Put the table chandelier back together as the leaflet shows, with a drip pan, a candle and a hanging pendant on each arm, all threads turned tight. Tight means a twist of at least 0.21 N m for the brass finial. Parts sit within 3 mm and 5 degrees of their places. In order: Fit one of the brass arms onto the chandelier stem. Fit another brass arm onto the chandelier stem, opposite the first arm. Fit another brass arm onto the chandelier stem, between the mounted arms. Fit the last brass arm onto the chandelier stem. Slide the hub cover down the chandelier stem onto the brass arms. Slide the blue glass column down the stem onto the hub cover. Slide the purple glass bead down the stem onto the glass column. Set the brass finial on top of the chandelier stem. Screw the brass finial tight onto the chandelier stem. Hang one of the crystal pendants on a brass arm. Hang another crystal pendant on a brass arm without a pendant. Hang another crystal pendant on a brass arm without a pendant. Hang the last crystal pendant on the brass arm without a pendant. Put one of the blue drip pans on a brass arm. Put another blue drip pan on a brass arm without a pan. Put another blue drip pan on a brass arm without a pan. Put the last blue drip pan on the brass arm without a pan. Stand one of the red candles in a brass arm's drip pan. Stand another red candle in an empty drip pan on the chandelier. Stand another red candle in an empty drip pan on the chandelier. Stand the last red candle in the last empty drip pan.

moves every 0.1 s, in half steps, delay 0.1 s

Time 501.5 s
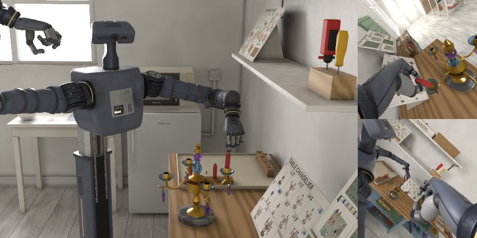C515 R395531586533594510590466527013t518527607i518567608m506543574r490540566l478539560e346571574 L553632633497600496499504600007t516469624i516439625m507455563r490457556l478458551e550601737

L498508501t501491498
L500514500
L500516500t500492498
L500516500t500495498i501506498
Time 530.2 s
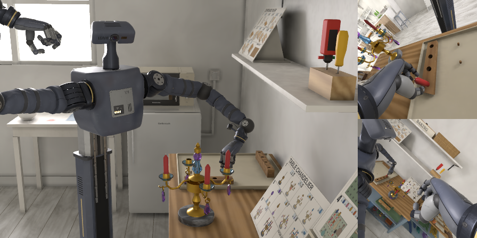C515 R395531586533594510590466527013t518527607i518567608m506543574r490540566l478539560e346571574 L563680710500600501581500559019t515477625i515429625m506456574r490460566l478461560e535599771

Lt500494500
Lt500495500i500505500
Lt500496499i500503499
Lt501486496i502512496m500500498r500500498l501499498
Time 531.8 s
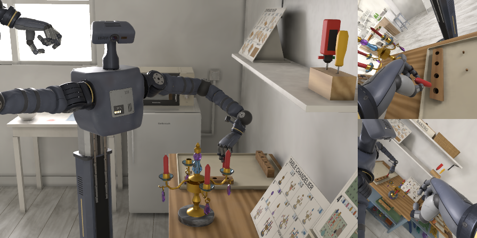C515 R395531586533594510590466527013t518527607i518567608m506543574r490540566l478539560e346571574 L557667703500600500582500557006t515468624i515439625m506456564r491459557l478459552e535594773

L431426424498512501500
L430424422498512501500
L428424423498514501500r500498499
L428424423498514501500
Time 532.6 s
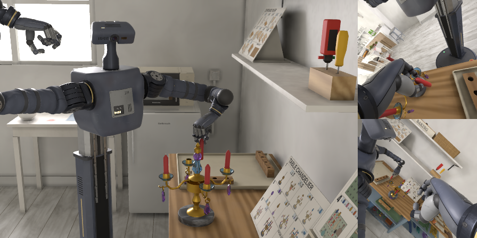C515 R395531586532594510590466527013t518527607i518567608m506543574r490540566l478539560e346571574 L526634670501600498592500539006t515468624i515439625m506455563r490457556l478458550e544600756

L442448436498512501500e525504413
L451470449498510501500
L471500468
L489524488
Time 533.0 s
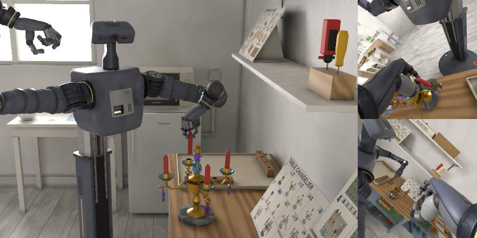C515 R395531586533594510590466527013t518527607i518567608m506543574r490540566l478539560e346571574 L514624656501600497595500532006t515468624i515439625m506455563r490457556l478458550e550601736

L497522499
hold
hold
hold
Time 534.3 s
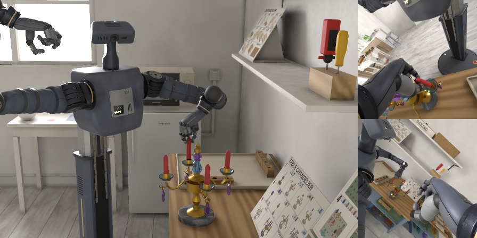C515 R395531586533594510590466527013t518527607i518567608m506543574r490540566l478539560e346571574 L513629656502600499595498532006t515468624i515439625m506455563r490457556l478458550e549603735

L500512500
L500512500
L500512500
hold
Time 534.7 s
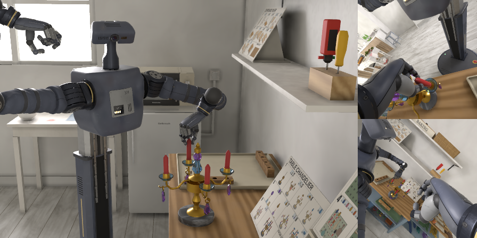C515 R395531586533594510590466527013t518527607i518567608m506543574r490540566l478539560e346571574 L513631656502600499595498532006t515468624i515439625m506455563r490457556l478458550e549604735

hold
L500500500499500498500
hold
hold
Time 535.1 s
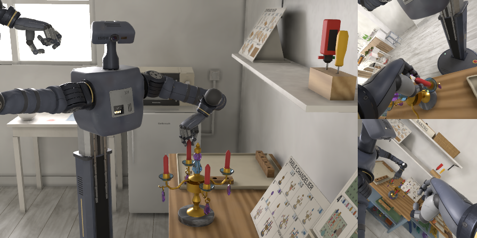C515 R395531586533594510590466527013t518527607i518567608m506543574r490540566l478539560e346571574 L513632656503600499595498532006t515468624i515439625m506455563r490457556l478458550e549605735

hold
L500508500
L500516500
L500518500
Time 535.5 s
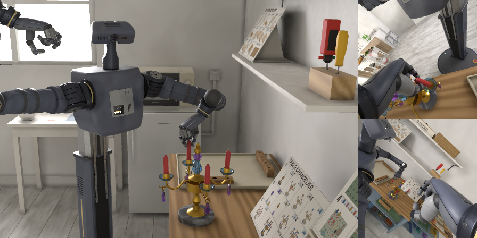C515 R395531586533594510590466527013t518527607i518567608m506543574r490540566l478539560e346571574 L513634656503600499595498532006t515468624i515439625m506455563r490457556l478458550e549605735

L500514500t501489497i502510497
L500508500t500496499i500504499
Lt500501500i500499500
Lt500502500i500498500
Lt500503500i500497500
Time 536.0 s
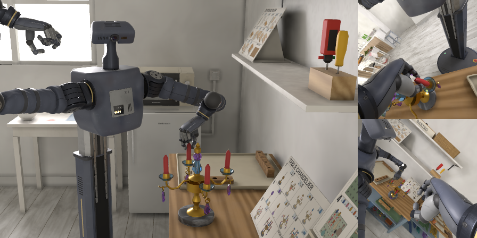C515 R395531586533594510590466527013t518527607i518567608m506543574r490540566l478539560e346571574 L513636656503600499595498532008t515470624i515438625m506455563r490457556l478458550e549606736

Lt500504500i500496500
hold
Lt500503500m500502504r500502504l500502504
Li499498500m500501506r500501503l501503504
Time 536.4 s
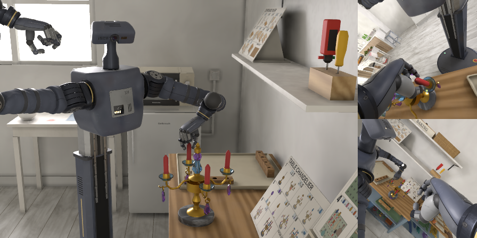C515 R395531586533594510590466527013t518527607i518567608m506543574r490540566l478539560e346571574 L513636656503600499595498532014t515474624i515434625m506455563r490457556l478458550e549606736

Lr500502507l500501504
Li500499500m500500503r500501504l500500502
Lm500500502r500500504l500500502
Lm500500502r500500502
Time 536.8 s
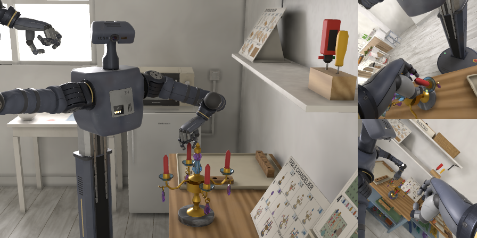C515 R395531586533594510590466527013t518527607i518567608m506543574r490540566l478539560e346571574 L513636656503600499595498532016t515475624i515432625m506456568r490459562l478460555e549606736

Lm500500502r500500502l500500502
Lm500500502r500500502
L500498500m500500502r500500502l500500502
L501480502m500500502
L501458506t500503500i499497500m500500502r500501501
L501442527m500500502l501500501
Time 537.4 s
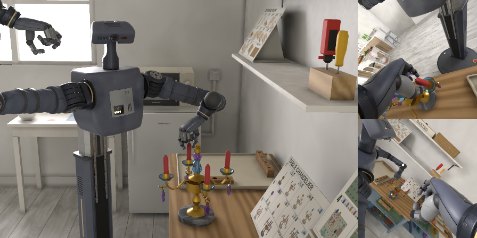C515 R395531586533594510590466527013t518527607i518567608m506543574r490540566l478539560e346571574 L513635656503600499595498532016t515475624i515432625m506457571r490459566l478460558e549605736

L502436554t501504500i500496500m500500502
L504444585t500507500i500493500
L505454607t500504500i500496500l500501501
L505462612t500509500i500491500
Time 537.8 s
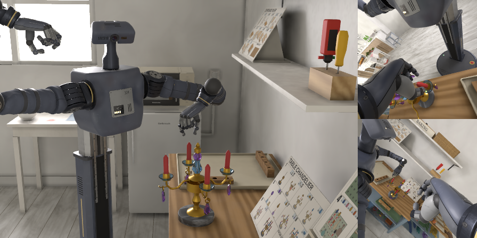C515 R395531586533594510590466527013t518527607i518567608m506543574r490540566l478539560e346571574 L514622667503600498595498532022t515479624i515427625m506457574r490460566l479460559e548599745

L502466599t500503500i500497500
L501474572t500508500i500493500
L502484545
L503494521i500496500
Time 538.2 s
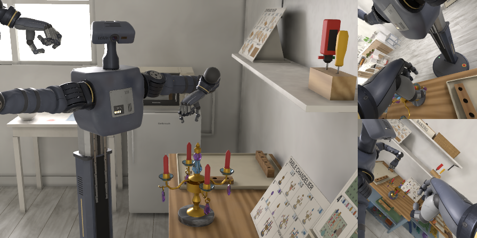C515 R395531587533594510590466527013t518527607i518567608m506543574r490540566l478539560e346571574 L515614688503600498595498532033t515486624i515420625m506457574r490460566l478461560e540588768

L501498506
hold
hold
hold
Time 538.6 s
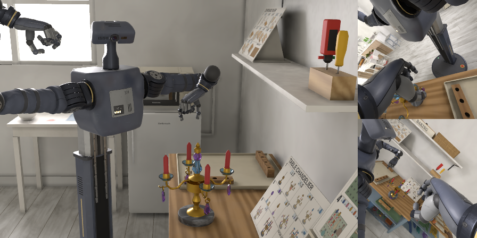C515 R395531586533594510590466527013t518527607i518567608m506543574r490540566l478539560e346571574 L515613691503600499595498532039t515490624i515416625m506457574r490460566l478461560e538586771

hold
hold
hold
hold
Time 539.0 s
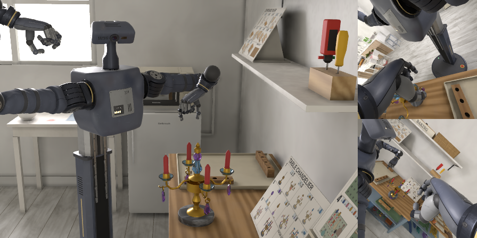C515 R395531586533594510590466527013t518527607i518567608m506543574r490540566l478539560e346571574 L515613691503600499595498532039t515490624i515416625m506457574r490460566l478461560e538587771

hold
hold
hold
hold
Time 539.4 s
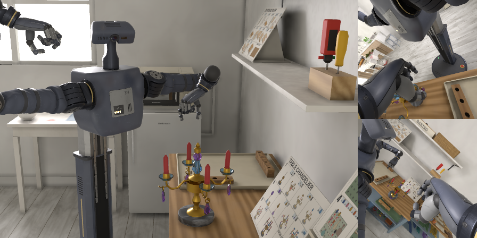C515 R395531586533594510590466527013t518527607i518567608m506543574r490540566l478539560e346571574 L515613691503600499595498532039t515490624i515416625m506457574r490460566l478461560e538587771

done
